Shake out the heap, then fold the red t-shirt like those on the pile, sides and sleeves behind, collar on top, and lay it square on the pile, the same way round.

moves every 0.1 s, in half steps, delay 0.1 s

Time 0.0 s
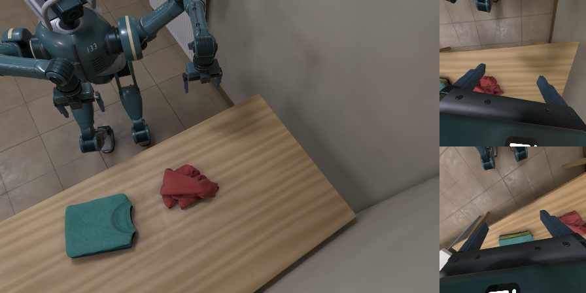C563 R400729396501600499598500520110e330689417 L504732426500600501598500521110e491689499

hold
R500496500 L500496500
R500488500e500488500 L500488500e500488500
R500476500e500474500 L500476500e500474500
R500464500e500462500 L500464500e500462500
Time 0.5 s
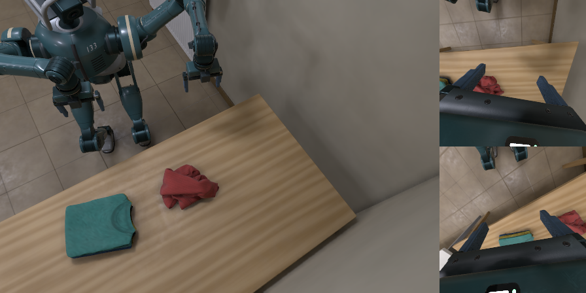C563 R401727396501600499598500520110e330688417 L504730426500600501598500521110e491688499

R500454500e500458500 L500454500e500458500
R500446500e501456502 L500446500e496454497
R500452500e501456502 L500450500e497456499
R500458500e500458500 L500458500e500458500
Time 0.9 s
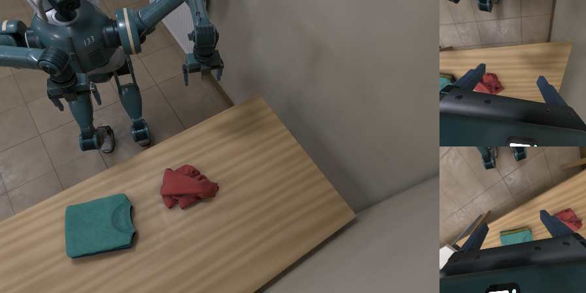C563 R400716396501600499598500520110e330679417 L504720426500600501598500521110e490679498

R500460500e500458500 L500462500e502460499
R500458500e500458500 L500460500e500460500
R500458500e500460500 L500458500e500458500
R500458500e500458500 L500456500e500458500
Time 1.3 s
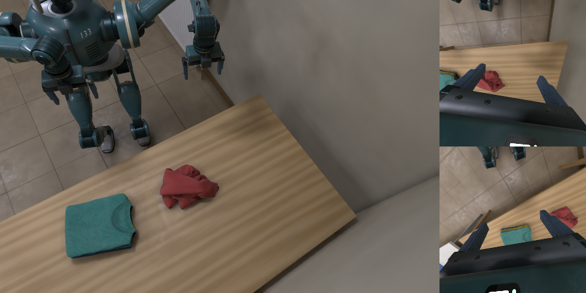C563 R400707396501600499598500520110e330670417 L504711426500600501598500521110e490670498

R500460500e500458500 L500458500e500458500
R500460500e500458500 L500460500e500458500
R500462500e499460498 L500462500e500460500
R500460500e499460498 L500462500e500460500
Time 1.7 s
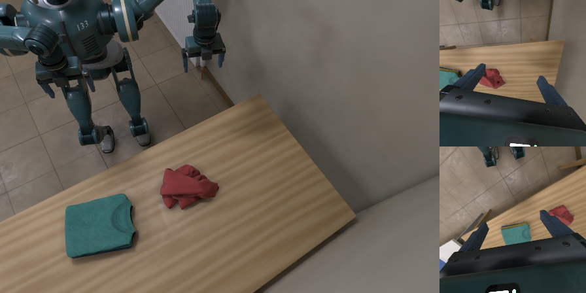C563 R400698396501600499598500520110e330661417 L504702426500600501598500521110e490661498

R500458500e500460500 L500460500e500460500
R500458500e500460500 L500458500e500460500
R500462500e500460500 L500460500e500460500
R500470500e498462497 L500470500e504462503
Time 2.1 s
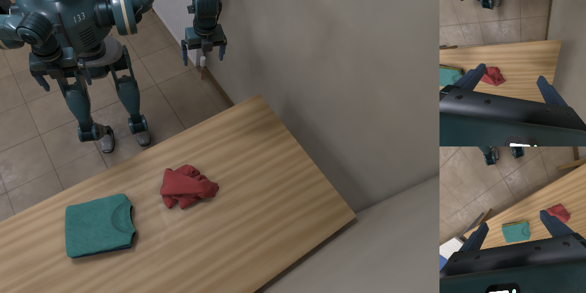C563 R400689396501600499598500520110e330652417 L504693426500600501598500521110e490652498

R500482500e496470497 L500482500e504472503
hold
hold
hold
